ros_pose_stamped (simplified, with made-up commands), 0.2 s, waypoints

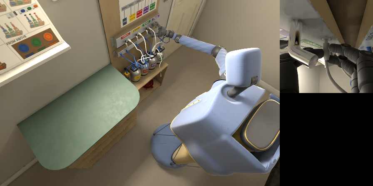R 968 -394 1027, 53 78 32, -8 43 -90, 7, tips 0 -16 158, 15 14 160, -15 13 160. Base. Camera 135 553 1950, 33 -35 -88, -67 -74 5
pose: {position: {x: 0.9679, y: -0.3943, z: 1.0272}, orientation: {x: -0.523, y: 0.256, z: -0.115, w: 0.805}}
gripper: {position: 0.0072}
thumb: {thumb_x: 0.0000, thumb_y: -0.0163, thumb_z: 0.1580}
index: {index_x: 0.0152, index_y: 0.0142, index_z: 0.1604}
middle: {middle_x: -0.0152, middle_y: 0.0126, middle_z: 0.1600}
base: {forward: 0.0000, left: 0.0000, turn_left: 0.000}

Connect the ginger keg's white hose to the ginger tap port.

pose: {position: {x: 0.9738, y: -0.3932, z: 1.0273}, orientation: {x: -0.523, y: 0.258, z: -0.114, w: 0.804}}
gripper: {position: 0.0000}
thumb: {thumb_x: 0.0000, thumb_y: -0.0006, thumb_z: 0.1481}
index: {index_x: 0.0152, index_y: -0.0010, index_z: 0.1520}
middle: {middle_x: -0.0152, middle_y: -0.0013, middle_z: 0.1524}
